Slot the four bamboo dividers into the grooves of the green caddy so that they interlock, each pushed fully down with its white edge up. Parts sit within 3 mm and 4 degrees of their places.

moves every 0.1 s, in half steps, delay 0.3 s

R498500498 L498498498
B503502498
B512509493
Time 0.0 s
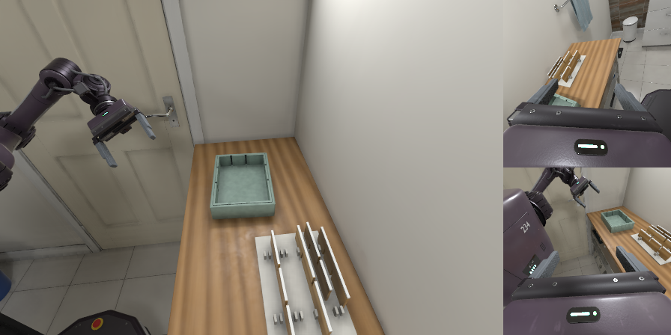C540 R395569253512538592599500487110e335587153 L420583366558548434419542459110e313586398

B523517487
B533524481
L511506506 B542530476
B547534473
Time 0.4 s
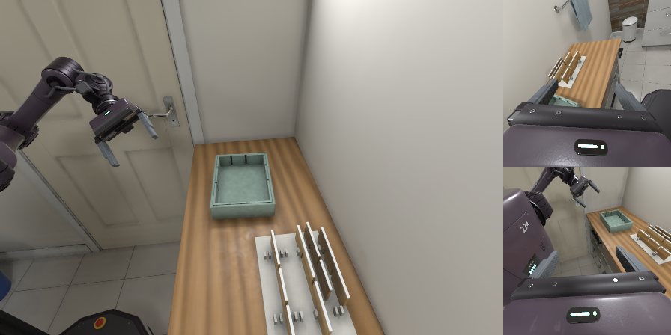C540 R397569253513538592599500486110e336587154 L424583366557547433419543461110e317586399

B549535473
B547534473
R494498499 B543531475
B536526479
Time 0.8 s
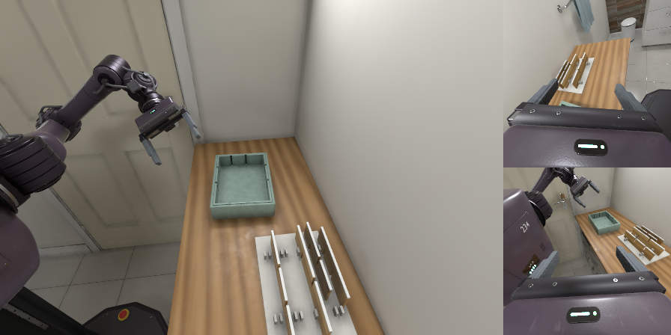C540 R418569257520538590598500478110e347587161 L453584367552548429415542467110e345586407

B527519485
B516511491
hold
hold
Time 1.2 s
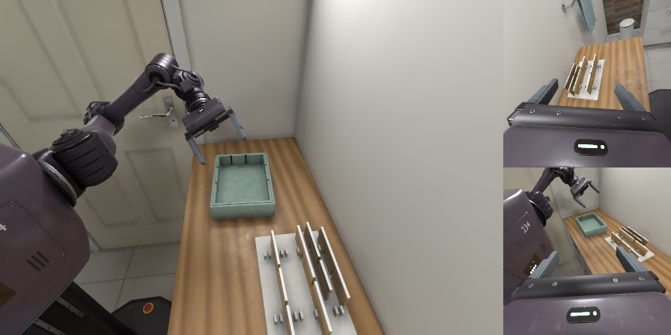C540 R437569259526538589596500472110e359587168 L480584366546548425413542473110e376586414

hold
hold
hold
hold
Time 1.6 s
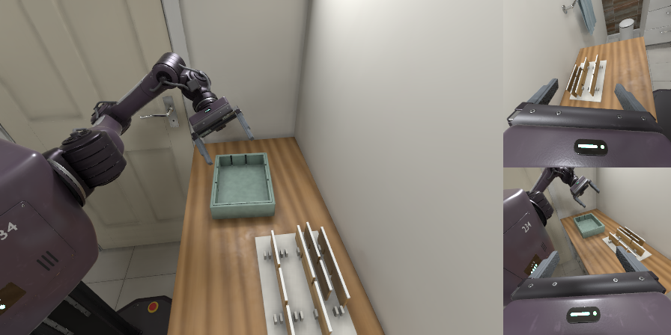C540 R438569258527538588596500471110e361587169 L482583365546547425413542474110e382586414

hold
hold
hold
hold
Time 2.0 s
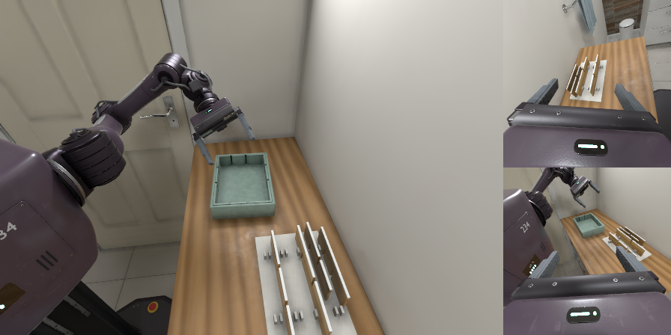C540 R439569258527538588596500471110e362587169 L483584365545548425413542474110e382586415

R498498500
R498490500e500492500 L498490500e502492500
R498478498e500478500 L498478500e500478500
R496468499e500466500 L496466499e500466500
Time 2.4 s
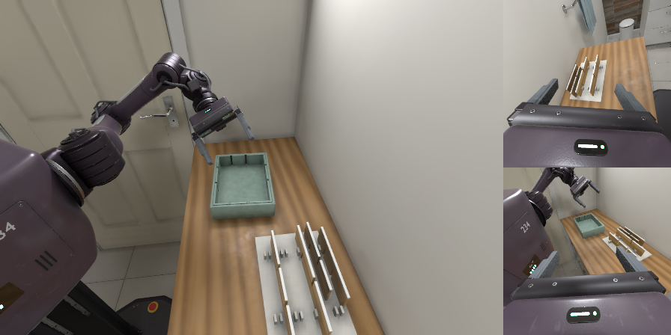C540 R439569258527538588596500471110e362587169 L482583365546548425413542474110e382586415

R496458501e502458500 L496456499e500458500
R498448500e506454499 L498448500e505454503
R498450498e508458498 L498450500e505456503
R498454498e504462499 L498454500e502460502
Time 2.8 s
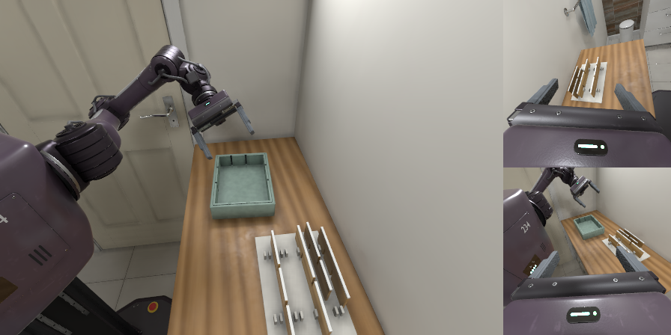C540 R439563258527538588596500471110e362583169 L482578365546547425413542474110e382582415

R498464500e500466500 L498464498e500466500
R496468501e500468500 L498468498e502468500
R496464501e500464500 L498462500e502464500
R498460498e502462500 L496458501e502460500
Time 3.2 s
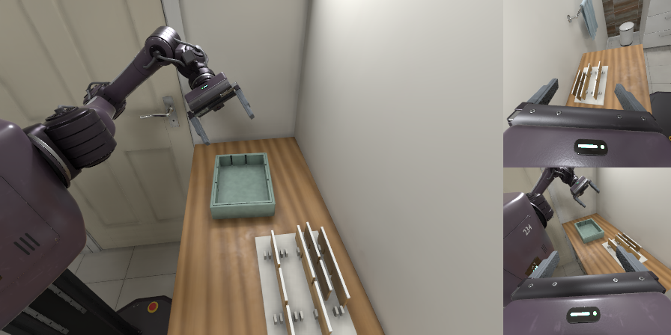C540 R439553258527538588596500471110e363574169 L483567365546548425413542474110e383572415

R498458498e500458500 L496458501e500458500
R498460500e498458500 L498460498e500458500
R496456501e500458500 L498456498e500458500
R496460499e500462500 L498458500e500460500
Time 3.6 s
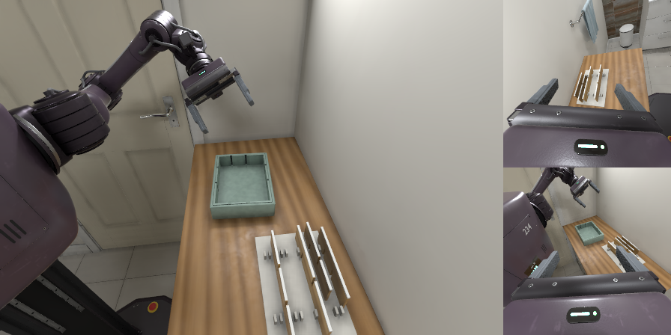C540 R439545258527538588596500471110e363566169 L482559365546548425413542474110e383564415

R498464498e500464500 L496462501e500462500
R498462500e500462500 L496464499e500464500
R496464501e498462500 L498464498e500464500
R496472499e492466502 L498472500e498466498
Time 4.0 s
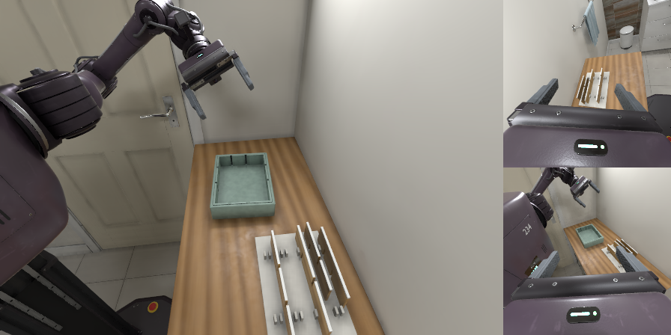C540 R439536258527538588596500471110e363557169 L483550365546548425413542474110e383555415

R498484498e494476501 L496484501e498478498
hold
R496500501
hold
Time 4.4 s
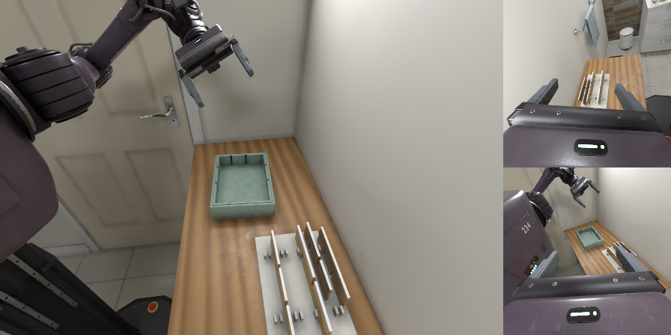C540 R439529258527538588596500471110e362549169 L483544365546548425413542474110e383547415

hold
hold
L504500487503500504500
L511506471505502507500
L523534449508504511500
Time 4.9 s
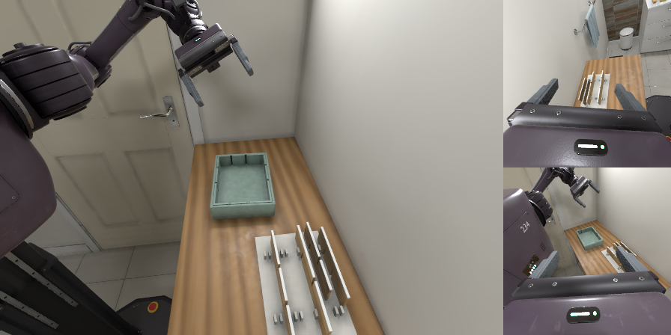C540 R439529258527538588596500471110e362547169 L483544365546548425413542474110e382546415

L532566433511502516500
L534586424512502518500
L534594422514502518479e577476518
L532598425514502518500e592480515
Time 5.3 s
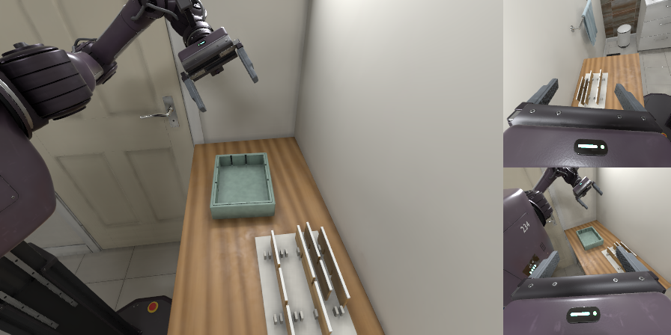C540 R439529258527538588596500471110e362547169 L486547359542553426411538477110e388544417

L533600426514502518460
L533602426514502518460
L533602426513502516460
L531602429513502516467
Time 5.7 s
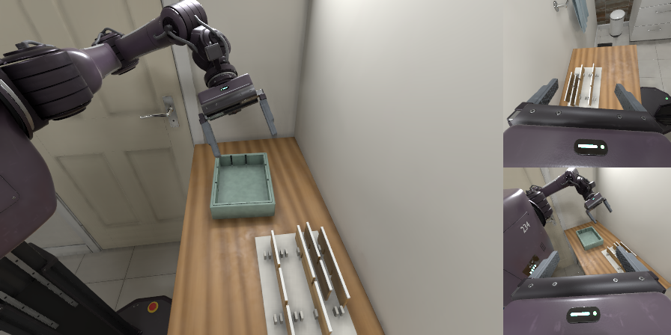C540 R439529258527538588596500471110e362547169 L494568342532565431405527482109e405539421

L531604431513502516460
L530604433513500516500
L530604433515500513500
L528604435513500514500
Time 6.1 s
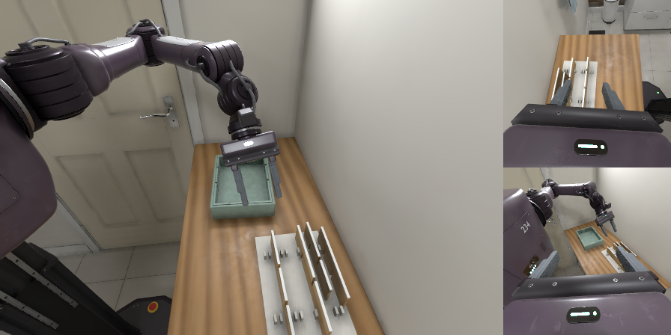C540 R439529258527538588596500471110e362547169 L502590326521575438402516487052e430533418

L526604442512500512500e597516422
L520592455510500510500
L516572468507500507500
L505552485
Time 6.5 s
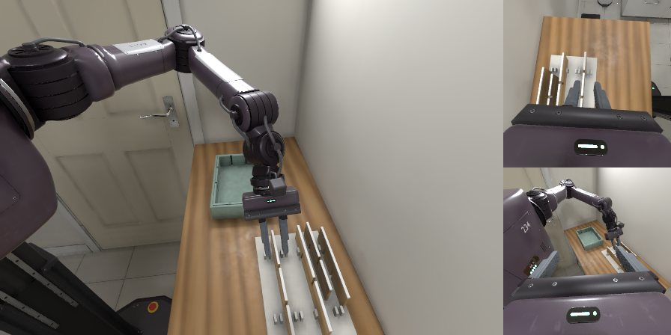C540 R439529258527538588596500471110e362547169 L509614311510583445401505489026e456535405

L499530496
L498514502
hold
hold
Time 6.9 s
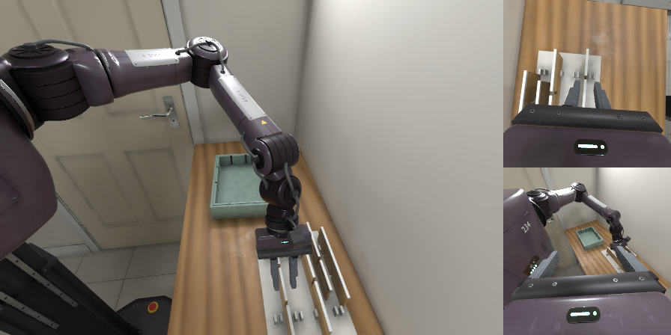C540 R439529258527538588596500471110e361547169 L512631303505587450401499489026e468539393

L500498498
L500500498
L500508500
L500518500
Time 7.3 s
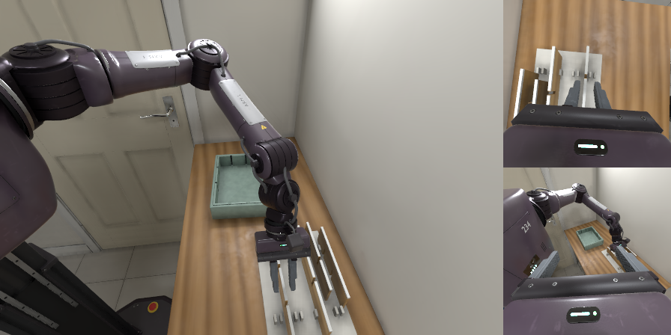C540 R439529258527538588596500471110e361547169 L512633304505587450401500489026e468540393

L500530500
L500538502500500500494
L500536502
L500530500
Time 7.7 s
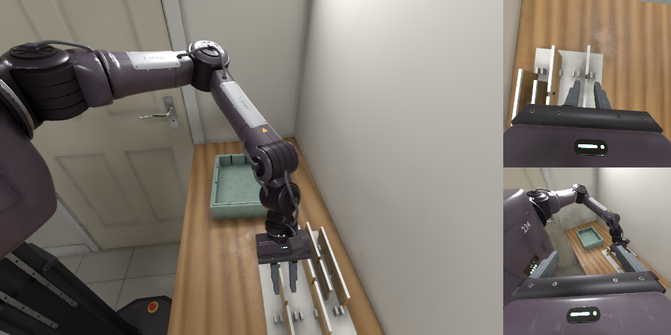C540 R439529258527538588596500471110e361547169 L513635303505587450401500489026e469541392

L498516500
hold
hold
L498498500500500500480
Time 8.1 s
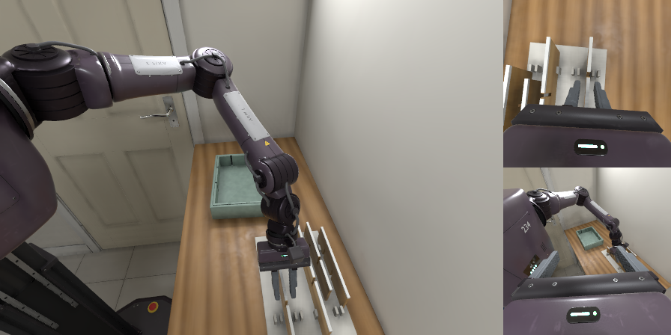C540 R439529258527538588596500471110e361547169 L513643303505587450401500489025e470544389

hold
hold
hold
hold
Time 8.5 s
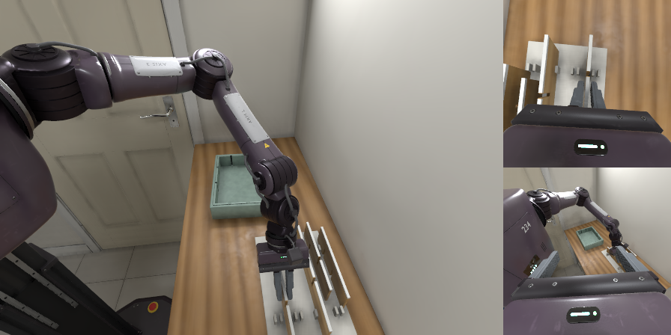C540 R439529258527538588596500471110e361547169 L513644303505587450401500489006e470544389

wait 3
L498496500
hold
hold
L496498501
hold
L498496500
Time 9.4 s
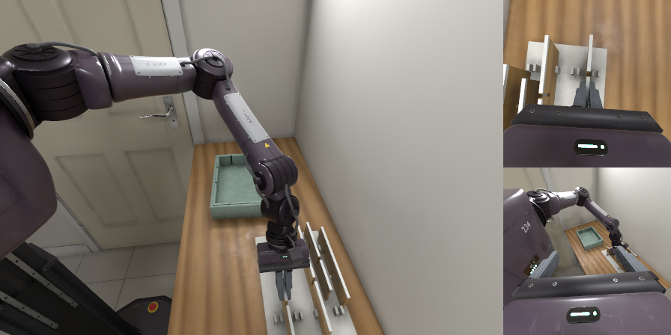C540 R439529258527538588596500471110e361547169 L513644303505587450401500489005e470544389

L498480500
L498456500
L498422502500498500500
L496400509500492500500
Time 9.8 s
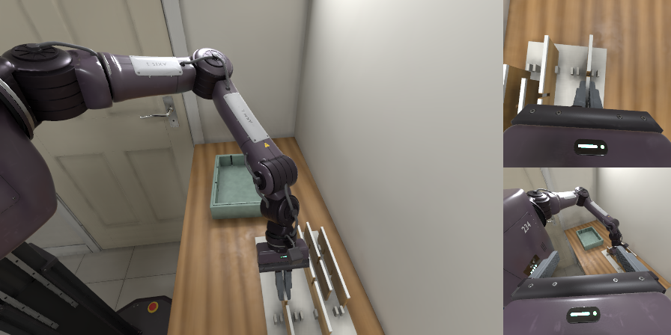C540 R439529258527538588596500471110e361547169 L513643303505587450401500489005e470544390

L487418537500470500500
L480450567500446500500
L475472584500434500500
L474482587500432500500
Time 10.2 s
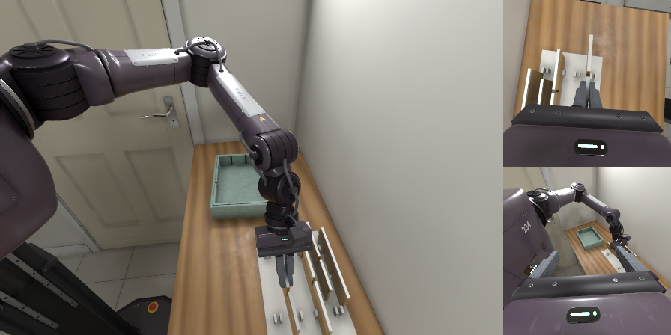C540 R439529258527538588596500471110e361547169 L513626305509586450401500483005e467539395

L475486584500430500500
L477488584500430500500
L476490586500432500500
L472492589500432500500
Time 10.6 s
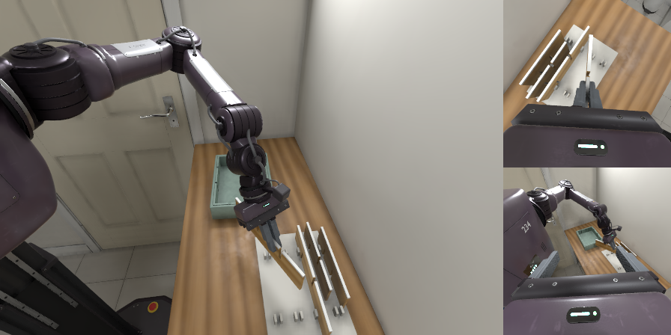C540 R439529258527538588596500471110e361547169 L508620323531586461422500437005e450535409

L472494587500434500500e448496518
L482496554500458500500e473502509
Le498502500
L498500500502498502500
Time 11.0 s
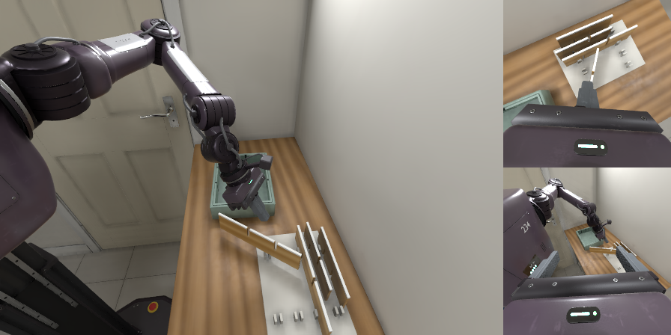C540 R439529258527538588596500471110e362547169 L502618343547586482464500407000e436532417

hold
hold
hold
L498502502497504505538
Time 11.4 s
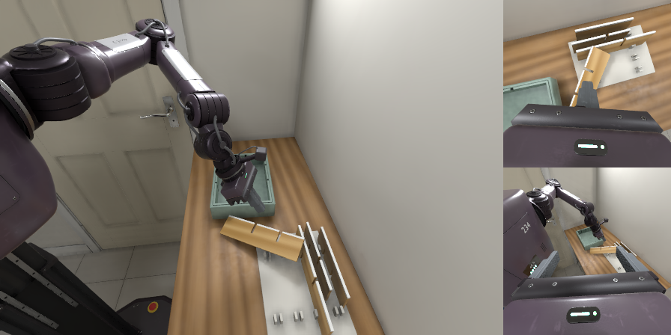C540 R439529258527538588596500471110e362548169 L501618347549587488477500403000e432532418

L502510502492508510500
L508518500487514517500
L511524502483520526500
L511526502479524530500
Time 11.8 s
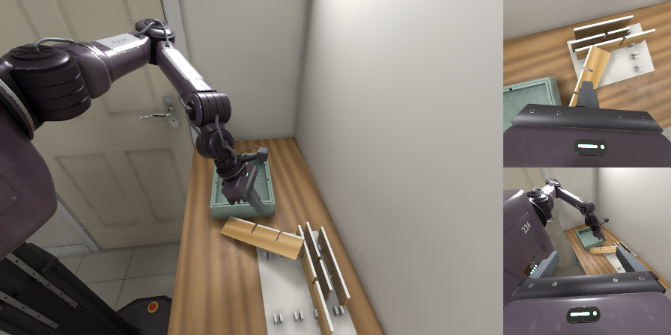C540 R439529258527538588596500471110e362548169 L501618347546588486475498403000e432532418

L511526502475524531500
L511524504475524529500
L511524504475526529500
L511524502474526532500
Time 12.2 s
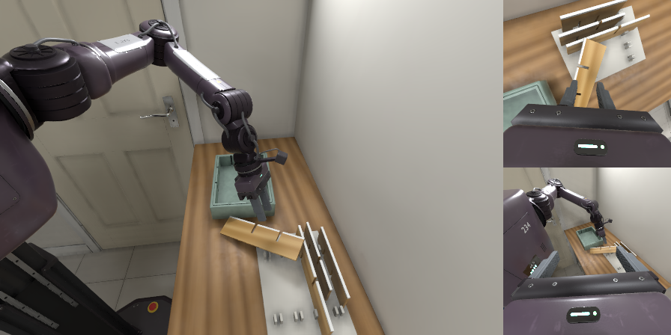C540 R439529258527538588596500471110e362548169 L504624347525591468462478410038e434533417

L511524502474524532500
L509522504473524530500
L509520506473524528500
L509520504475524527500e596528408
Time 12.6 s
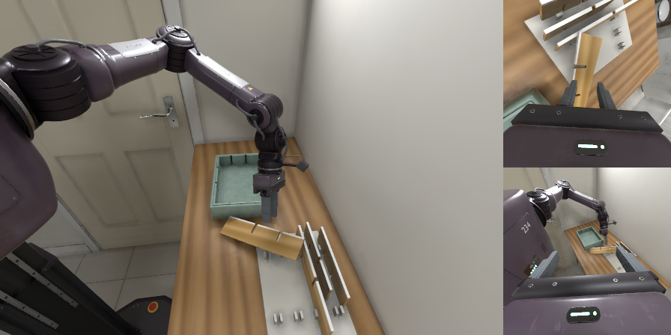C540 R439529258527538588596500471110e362548169 L507630348495585448455451425038e446535412

L507520503477520527500e598526387
L511512504478516523500e584530376
L511508506483514516500e561540384
L506506501489510508500
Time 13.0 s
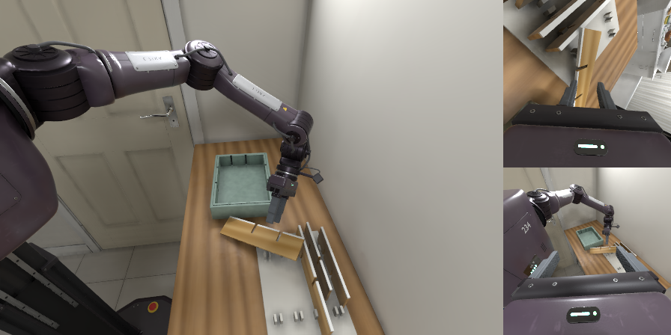C540 R439529258527538588596500471110e362548169 L509635350467569435456428446038e464541397

L498510498
L494510501
hold
hold
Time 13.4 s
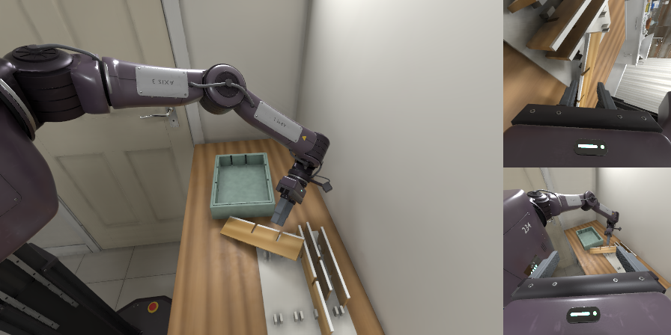C540 R439529258527538588596500471110e362548169 L512638350454557432460418458038e477548375

L498498498500500500500
hold
hold
L494504489
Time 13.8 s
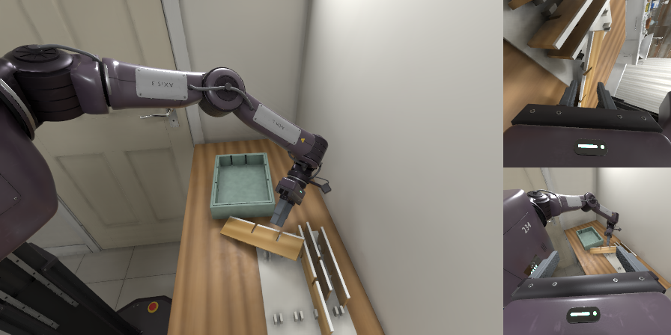C540 R439529258527538588596500471110e362548169 L512639351454557432460418458038e477550375

L490512478502500500500
L486518470502500502500
L486518470502498502500
L487516476
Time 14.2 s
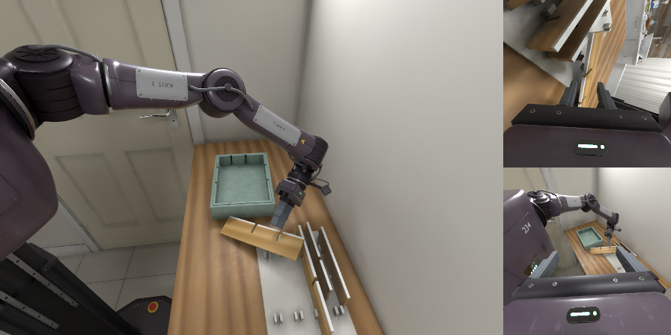C540 R439529258527538588596500471110e362548169 L511640349454557432460418458038e477550374

L489510484500500500484
L492500489
L495492495500500498462
L496486499
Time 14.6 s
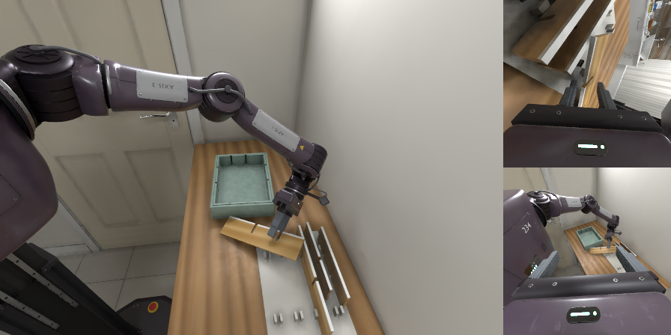C540 R439529258527538588596500471110e362548169 L509644343454558433462419457038e477552374

L496484499
L496488499
hold
hold
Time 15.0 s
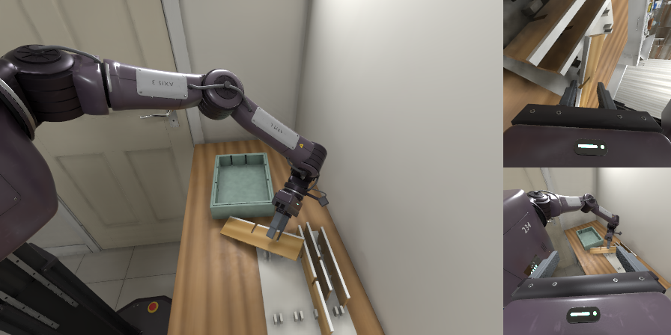C540 R439529258527538588596500471110e362548169 L508643342454558432461419457038e476551376

hold
hold
hold
hold
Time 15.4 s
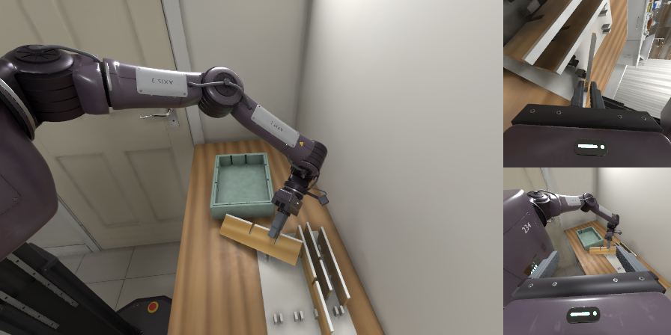C540 R439529258527538588596500471110e362548169 L508642342454558432461419457006e476550377

hold
L498484500502500500500
L498464500504498501500
L496438501509490504500
L493422507516480509500
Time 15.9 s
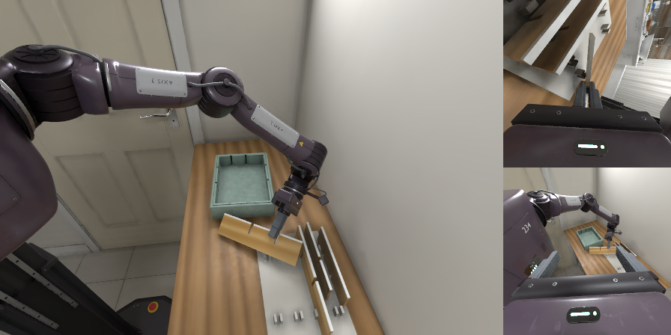C540 R439529258527538588596500471110e362548169 L508642342454557432461418457005e476550377

L485430529523472514500
L477448551525464515500
L475464562525460515500
L474474566526458517500
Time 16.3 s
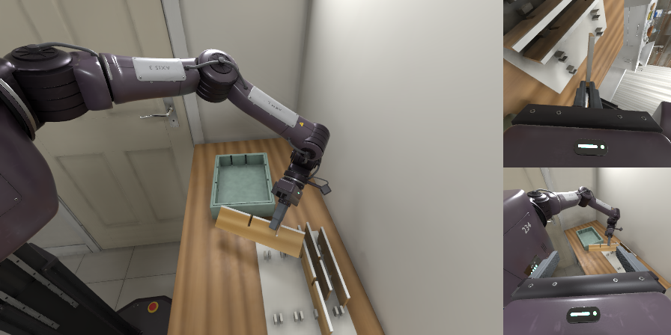C540 R439529258527538588596500471110e362548169 L508630343458561433468421448005e472542387

L474480564524454518500
L473482562521452516500
L472484565519452517500
L472486565518452517500
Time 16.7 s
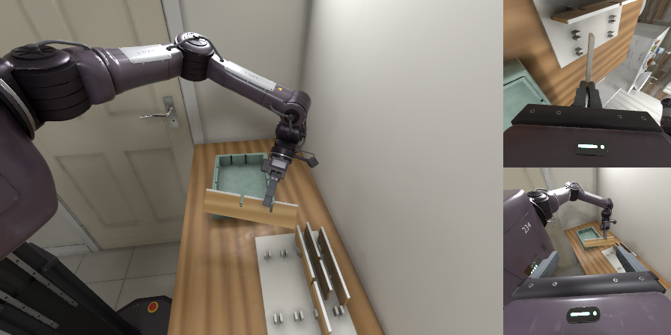C540 R439529259527538588596500471110e362548169 L503622356469570436496431427005e457537405

L471488563518452517500
L471490561518452519500
L471490561518450519500
L469492559520450519500e440498514
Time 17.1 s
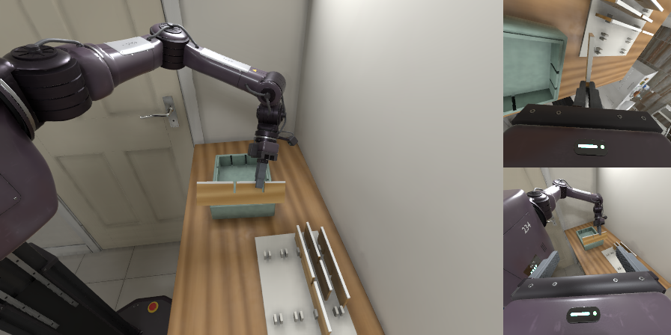C540 R439529258527538588596500471110e362548169 L498619371484577438532445423005e440534415

L467494559520452519500e443502513
L467498559519452517500
L465500560522450518500
L466500557522450518500e460482504
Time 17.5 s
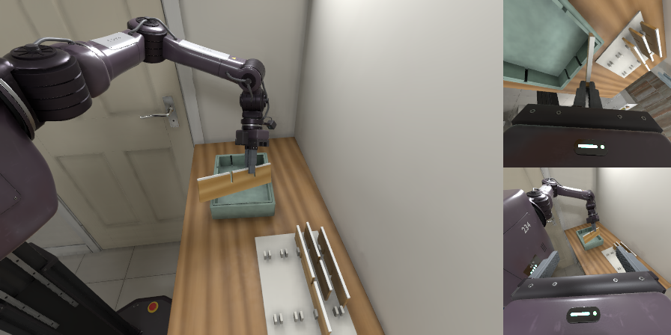C540 R439529258527538588596500471110e362548169 L492617384495584446567463436005e425532420

L465502560523452516500e465474501
L463504560525454515500
L460508559525454515500
L462514556525456514500
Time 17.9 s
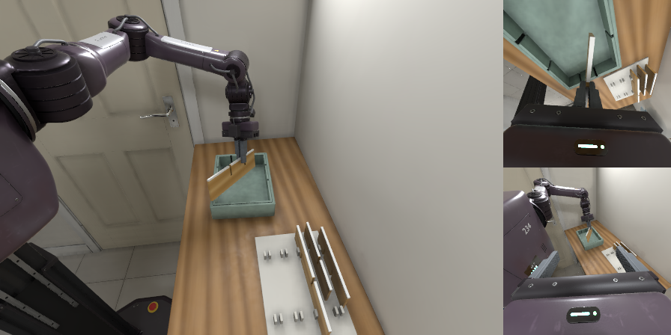C540 R439529258527538588596500471110e362548169 L485617398501591459591482462005e413530421

L468522547522466510500
L476528533516476507500
L487524517509488502500
L495516505502496500500
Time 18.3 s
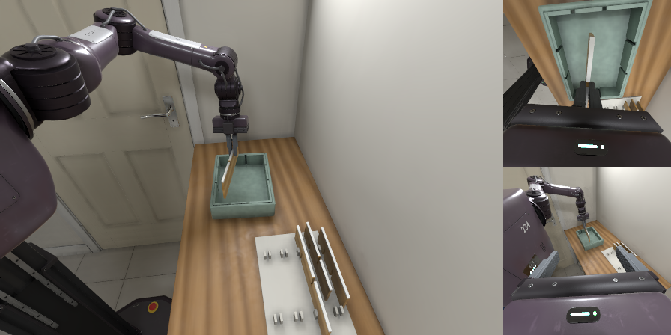C540 R439529258527538588596500471110e362547169 L477620411502598479600497494005e407526421

L498508498
L498504498500500500500
hold
hold
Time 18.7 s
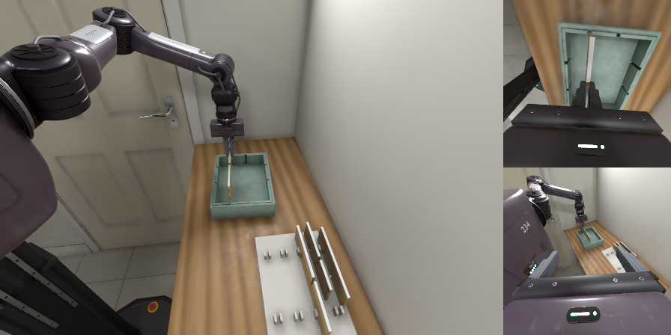C540 R439529258527538588596500471110e362547169 L474625416501599486600500505005e406526421

hold
L496498499
L493500497
L493504497
L494506499
